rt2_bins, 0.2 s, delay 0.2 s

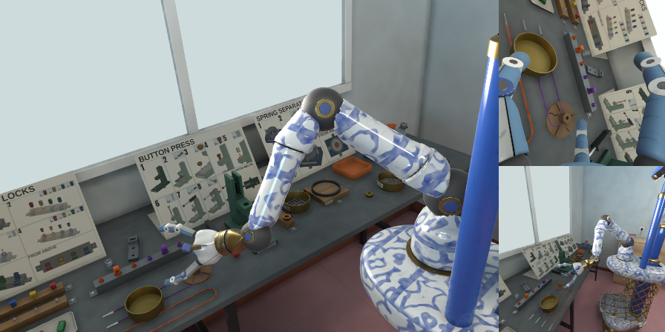R 518 476 153, 78 50 -39, 62 -70 36, 141, tips 0 -78 147, 68 39 147, -68 39 147. Base. Camera -285 768 828, 72 -50 -47, -61 -78 -11

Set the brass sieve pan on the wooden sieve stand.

0 133 147 115 108 131 150 2 128 128 128 128 128 128 128 128 128 128 128 128
